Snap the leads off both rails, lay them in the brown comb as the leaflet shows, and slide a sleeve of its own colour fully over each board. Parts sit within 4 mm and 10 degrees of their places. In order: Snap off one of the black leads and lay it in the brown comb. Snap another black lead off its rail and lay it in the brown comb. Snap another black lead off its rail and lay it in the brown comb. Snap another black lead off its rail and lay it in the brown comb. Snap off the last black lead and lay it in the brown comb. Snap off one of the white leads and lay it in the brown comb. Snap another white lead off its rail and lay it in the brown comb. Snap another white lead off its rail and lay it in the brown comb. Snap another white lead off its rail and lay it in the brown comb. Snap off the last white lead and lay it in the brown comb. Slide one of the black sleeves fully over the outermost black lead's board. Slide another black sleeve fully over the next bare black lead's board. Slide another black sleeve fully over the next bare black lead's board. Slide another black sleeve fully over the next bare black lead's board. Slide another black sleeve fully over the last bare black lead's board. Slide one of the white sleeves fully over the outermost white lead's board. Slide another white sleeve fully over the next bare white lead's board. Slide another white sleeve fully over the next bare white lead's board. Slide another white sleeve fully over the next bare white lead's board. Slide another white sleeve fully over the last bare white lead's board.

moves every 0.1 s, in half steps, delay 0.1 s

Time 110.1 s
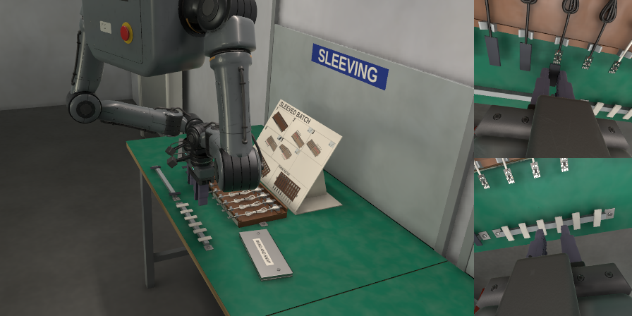C524 R483680570500600500542500409026e509611487 L471694628500600500542500409015e392613594

hold
L503502501
hold
L508500504
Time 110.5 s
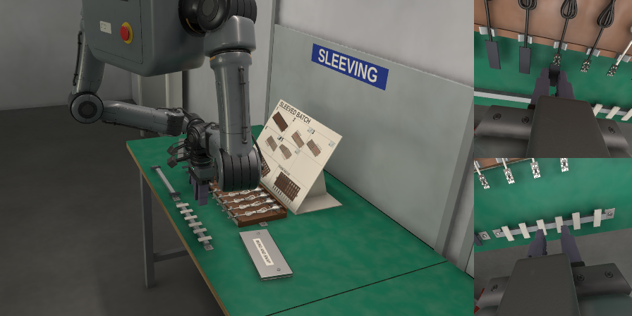C524 R483680570500600500542500409026e509611487 L472695629500600500542500409015e393613594

L513498506
L515498507
L515500506
L512500504
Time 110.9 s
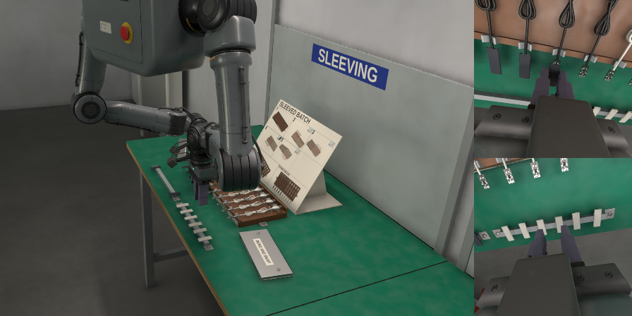C524 R483680570500600500542500409026e509611487 L475694630500600500542500409015e395614595

L508500504
hold
L501500502502500499500
hold
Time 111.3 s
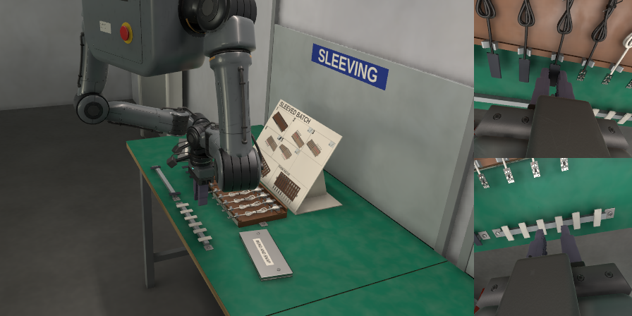C524 R482680570500600500542500409026e509611487 L476694630500600500542500409015e396614596

hold
L502500499500500500510
L502500499500500500508
hold
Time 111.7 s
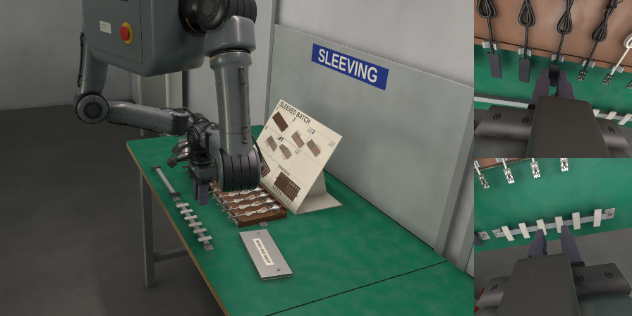C524 R482680570500600500542500409026e509611487 L476694630500600500542500409015e396614596

L501500502
hold
hold
L499498498
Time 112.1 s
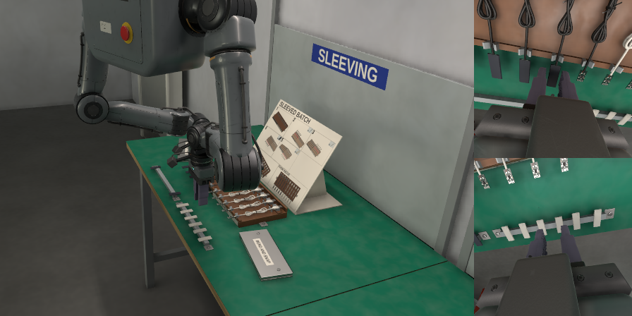C524 R483680570500600500542500409026e509611487 L476694631500600500542500409023e396614596

L497488497
L491478492
L472482474500504500500
L452492451500508500500
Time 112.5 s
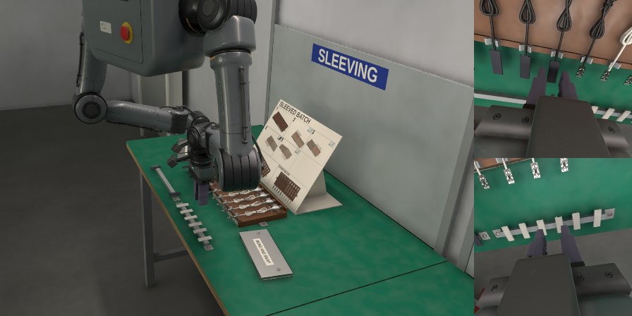C524 R483680570500600500542500409026e509611487 L474691629500600500542500409023e392613595

L439500440500508500500
L443500444500506500500
L459500459500504500500
L474500475500504500500
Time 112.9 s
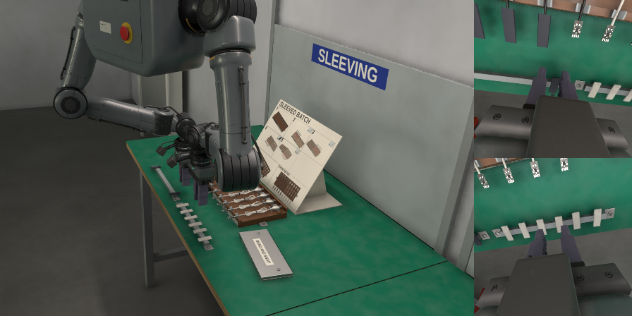C524 R482680570500600500542500409026e509611487 L462691617500600500537500407023e378608594

L488500489
L496500495
hold
hold
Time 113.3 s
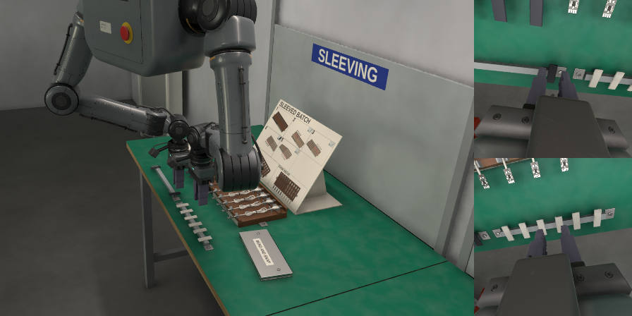C524 R482680570500600500542500409026e509611487 L460691614500600500536500407023e376608594

L493510498
L484520495
L481528494
L485532494
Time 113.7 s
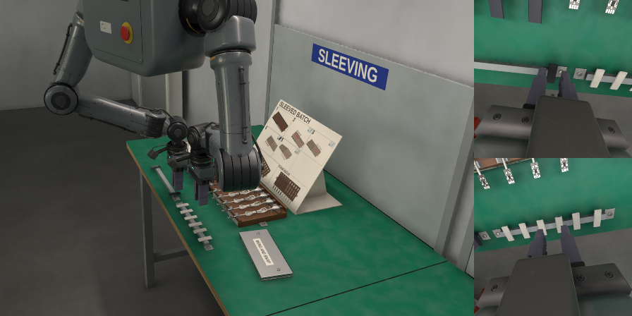C524 R483680570500600500542500409026e509611487 L458694614500600500536500407023e375607594

L492526496
L497516499
L500508500
hold
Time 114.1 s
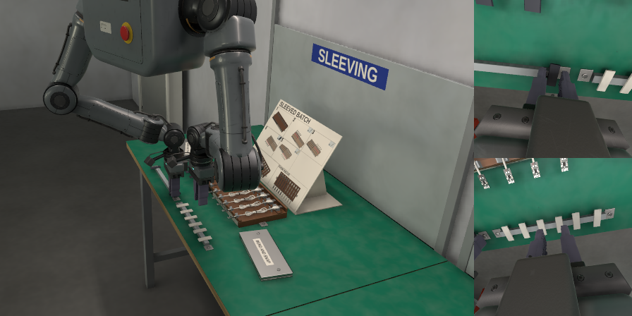C524 R483680570500600500542500409026e509611487 L456698613500600500536500407023e375607594

L502502499500500500477
hold
hold
hold
hold
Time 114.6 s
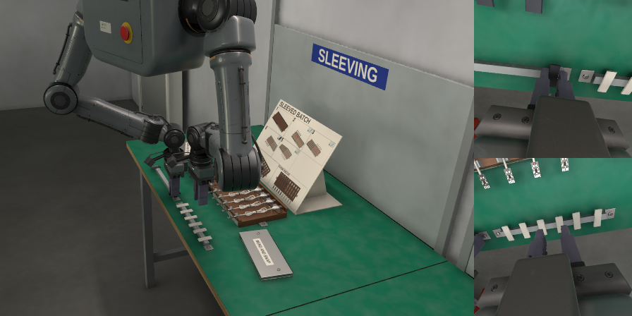C524 R483680570500600500542500409026e509611487 L456698613500600500536500407015e375607594

hold
hold
hold
L500488500
L509476501
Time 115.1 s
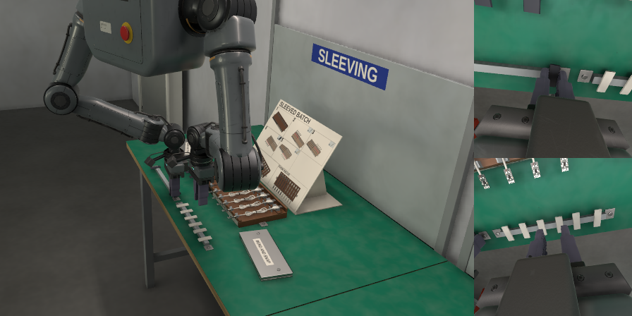C524 R483680570500600500542500409026e509611487 L456698613500600500536500407015e375607594

L535478505500494500500
L563488510500488500500
L568496513500490500500
L558498514
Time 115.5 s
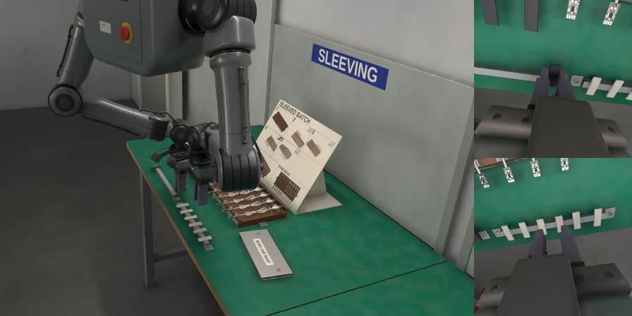C524 R483680570500600500542500409026e509611487 L466694615500600500541500409015e383611595

L541500514500498500500
L529500511
L515500507
L505500502
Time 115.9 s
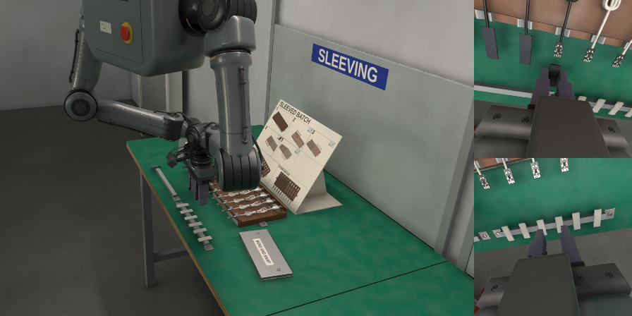C524 R483680570500600500542500409026e509611487 L474694617500600500542500409015e390613597

hold
hold
L505500502
L508500506
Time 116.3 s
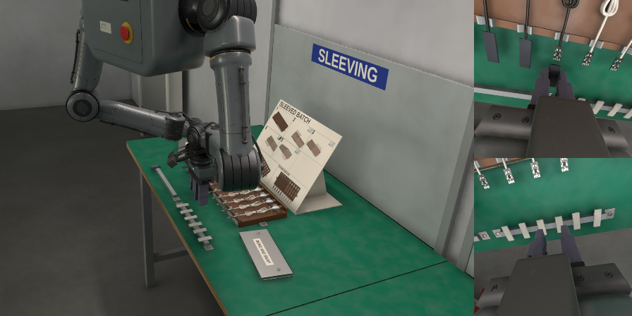C524 R483680570500600500542500409026e509611487 L474694617500600500542500409015e390613597

L510500505
L508502504
L505502502
hold
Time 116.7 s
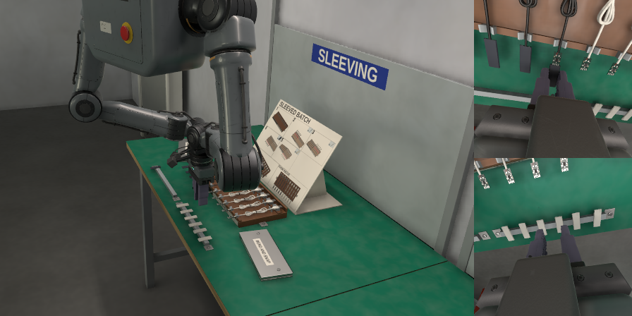C524 R483680570500600500542500409026e509611487 L476695619500600500542500409015e392614597

L503500501
L503500501
L508500504
L513500506
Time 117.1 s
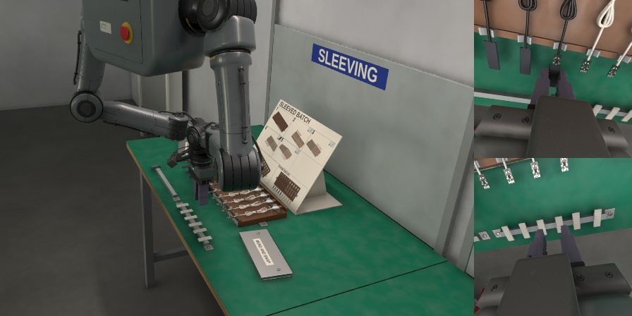C524 R483680570500600500542500409026e509611487 L477695619500600500542500409015e393614597

L517500507
L515500507
L512500504
L508500504
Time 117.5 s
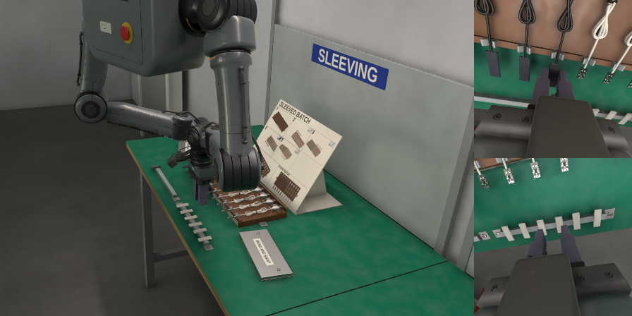C524 R483680570500600500542500409026e509611487 L480695620500600500542500409015e396615598

hold
L501500502
hold
hold
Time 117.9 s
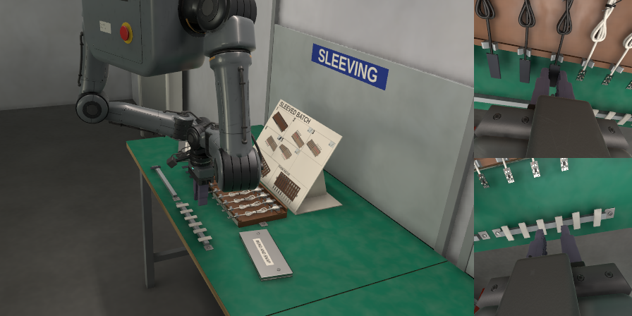C524 R482680570500600500542500409026e509611487 L480695620500600500542500409015e396615598

hold
L500500500500500500510
L500500500500500500508
hold
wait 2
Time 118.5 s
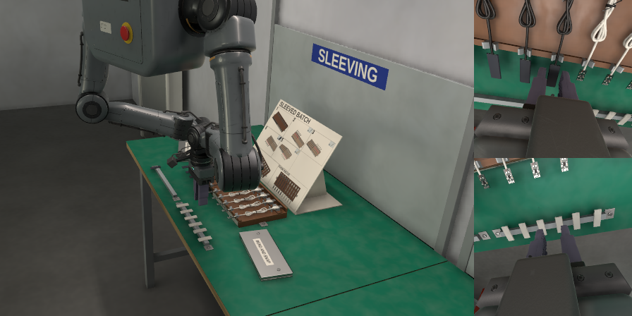C524 R483680570500600500542500409026e509611487 L481695620500600500542500409023e396615598

hold
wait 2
R503508490500500500497 L499484503
R507520477500498500500 L494468506
R512534460500496500500e551488489 L470464525
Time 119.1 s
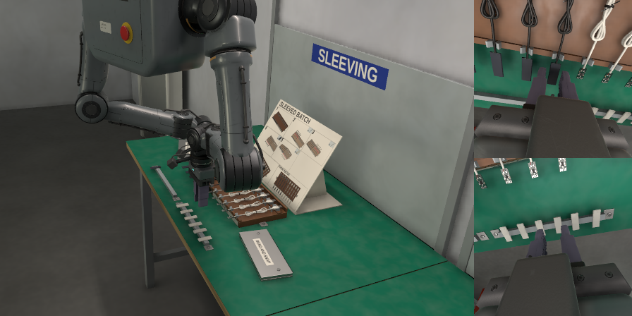C524 R483683568500600500542500409026e512610486 L480691621500600500542500409023e395614598

R517544450500496500500 L447466548
R515538457 L432468561
R509524470500498500500 L430470562
R504512486 L428472563
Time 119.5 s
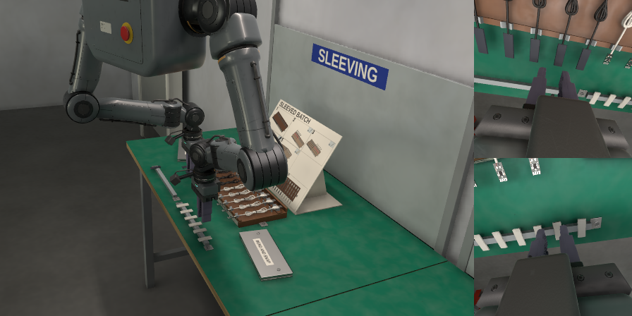C524 R486690559501600500545500410023e524606484 L466684633500600500542500409023e389612589

L431470564
L431470564
L434474561
L450482545
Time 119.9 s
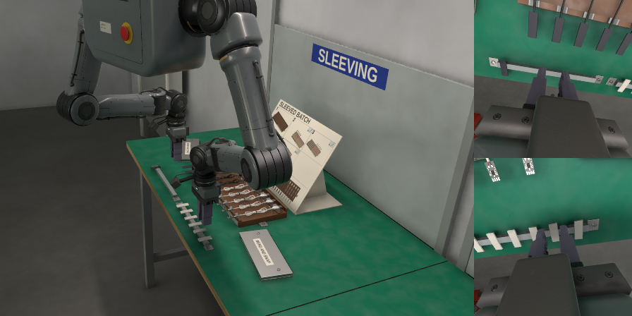C524 R486691558501600500545500411023e524606484 L450677647500600500542500409023e393610578

L469488527
L486494513
hold
L501500502500500500500
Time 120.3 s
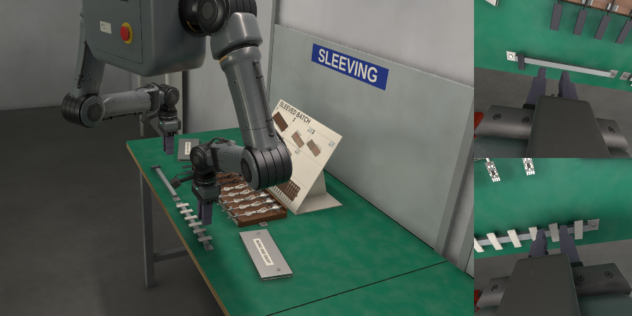C524 R486691558501600500545500411023e524606484 L446675651500600500542500409023e396610576

hold
hold
R492510496
R485520493
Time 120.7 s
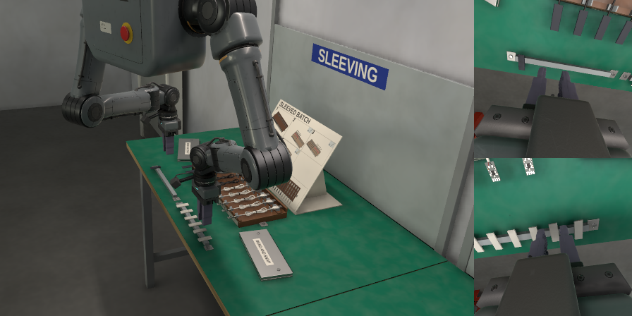C524 R486692558501600500545500411023e525606484 L446676651500600500542500409023e397611576

R482528491
R485532493
R492524496501500502500
R497516499
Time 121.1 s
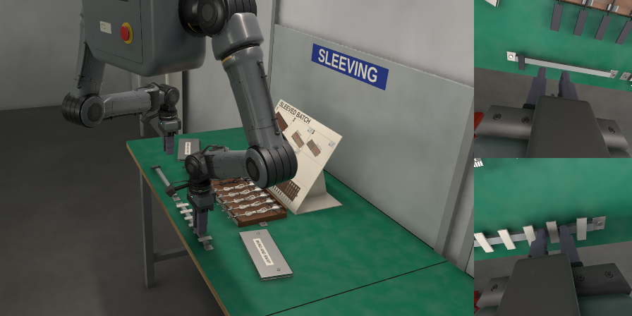C524 R483698557500600500545500411023e527607488 L446676651500600500542500409023e396611576

hold
hold
R500502500500500500477
hold
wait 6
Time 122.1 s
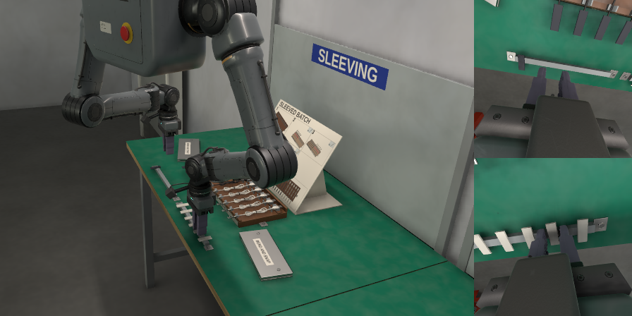C524 R483698556500600500545500411023e527607488 L446676651500600500542500409023e397611576

hold
hold
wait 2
R501488502
R504476507
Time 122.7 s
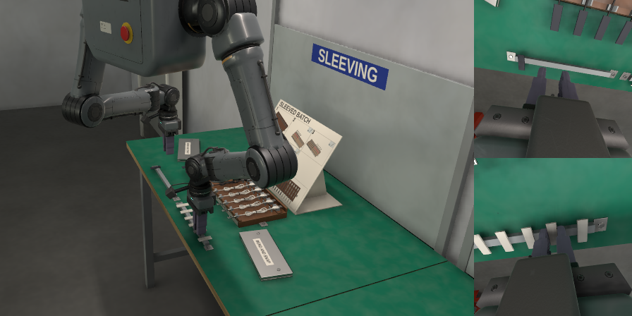C524 R483698556500600500545500411016e527607487 L446676651500600500542500409023e397611576

R526478525500502500500
R544488542500504500500
R548496543500504500500
R545500533e484510514
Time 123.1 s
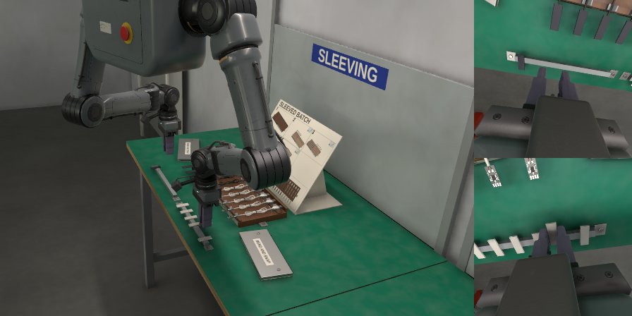C524 R489694563500600500543500410016e521608487 L446676651500600500542500409023e397611576

R539502521499502498500e492506513
R530502515e494504508
R515500507e498502505
Re501500502
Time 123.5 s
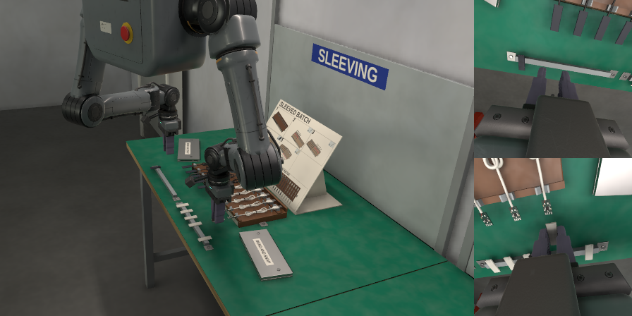C524 R497695568500600500542500409016e520609489 L446676651500600500542500409023e396611576

hold
hold
R504500501
R510500503
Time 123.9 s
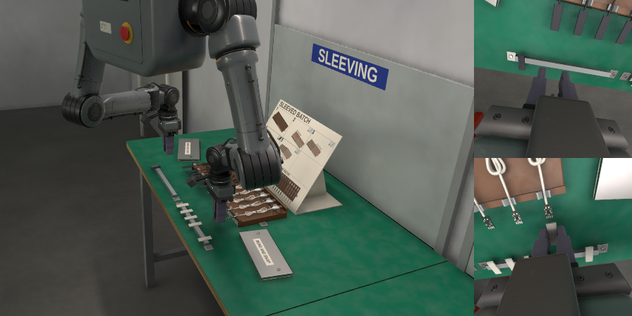C524 R498694568501600500542500409016e520609489 L446676651500600500542500409023e396610576

R510500505
R508500506
R505502502
R503502501
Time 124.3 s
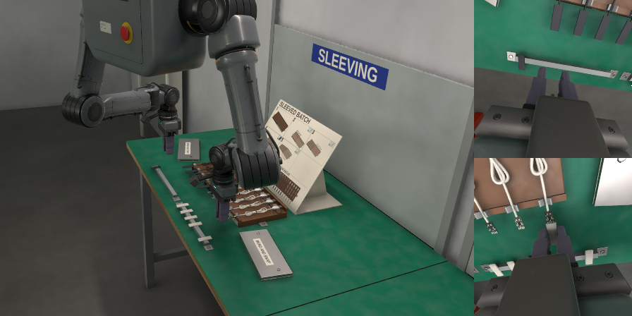C524 R499695569500600500542500409016e519610489 L446676651500600500542500409023e397610576

R503500501
R503500501
R508500504
R513500506
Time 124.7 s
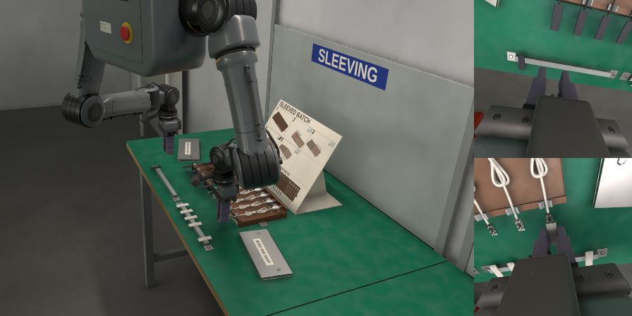C524 R500695569500600500542500409016e519610489 L446676651500600500542500409023e397610576

R515500507
R515500506
R512500504
R510500503
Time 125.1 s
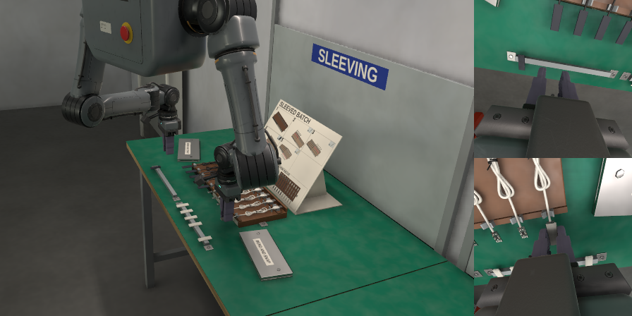C524 R504695570500600500542500409016e519610490 L446676651500600500542500409023e396610576

R503500503
R500500500500500500500
hold
hold
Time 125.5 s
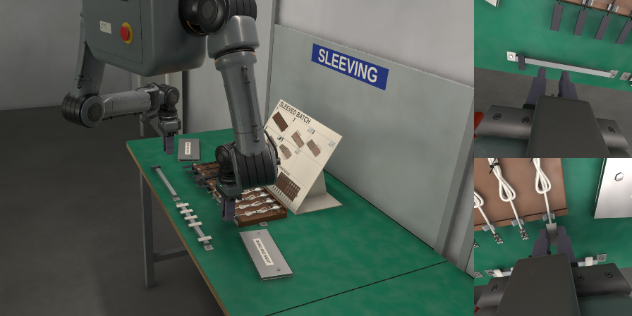C524 R504695571500600500542500409016e518610490 L446676651500600500542500409023e396610576

R500500500500500500510
R500500500500500500508
hold
hold
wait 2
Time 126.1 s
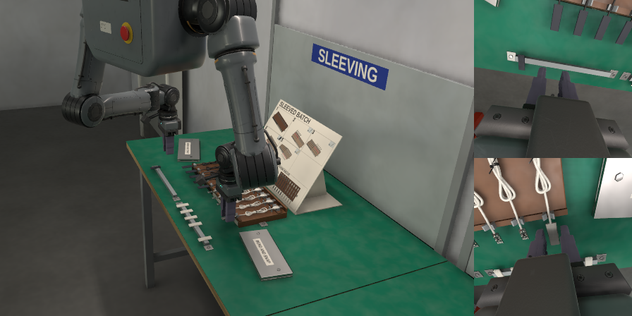C524 R504695571500600500542500409026e518610490 L446676651500600500542500409023e397610576

R498498501
R496488499
R489480498
R462482494
R435492489e504498499
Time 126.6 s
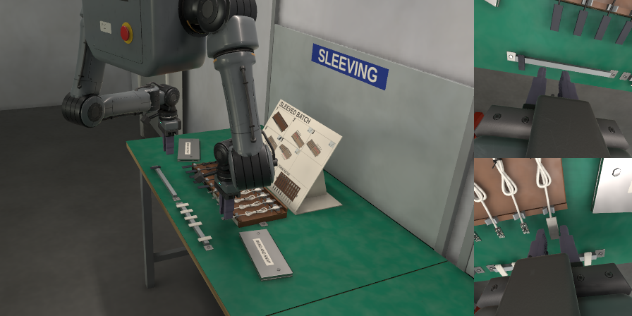C524 R500691570500600500542500409024e516610489 L446676651500600500542500409023e397610576

R421496485e514498504
R426498487e513500508
R444498492e510500509
R464500493e504500507
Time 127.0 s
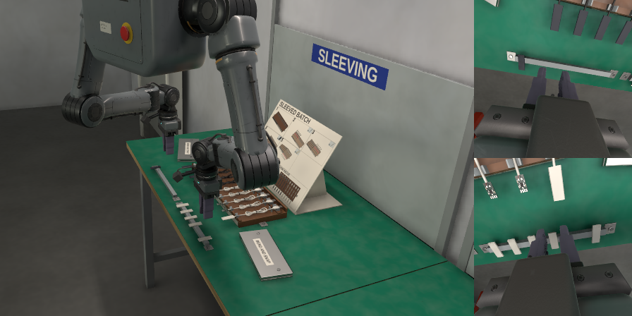C524 R484691567500600500542500409024e519610490 L446676651500600500542500409023e396611576

R484500497e501500504
R495500498e498502501
Re498500501
hold
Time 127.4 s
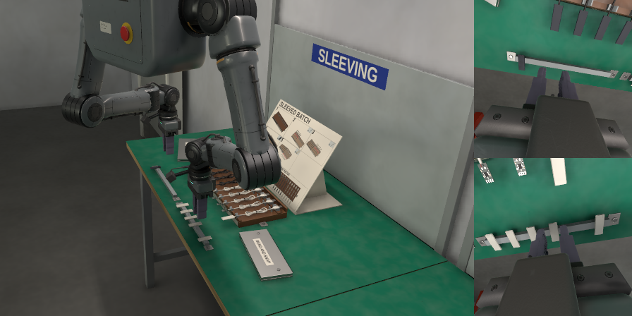C524 R482691567500600500542500409024e519610491 L446676651500600500542500409023e397611576

R498502501
R492510496
R485518493
R485528493
